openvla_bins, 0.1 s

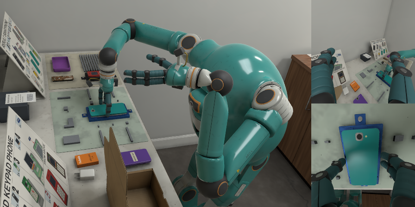R -215 16 1448, -12 86 50, -31 -51 80, 83, tips 0 -51 146, 12 48 146, -12 51 147. L -44 -108 984, -92 -23 32, 39 -47 79, 126, tips 0 75 145, 12 -74 147, -12 -74 147. Base. Camera 846, 10 -84 -54

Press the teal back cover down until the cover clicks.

128 127 127 128 128 128 168 128 128 128 128 128 128 128 128 128 128 128 128 128 128 128 255 128 128 128 128 128 128 128 128 128 128 128 128
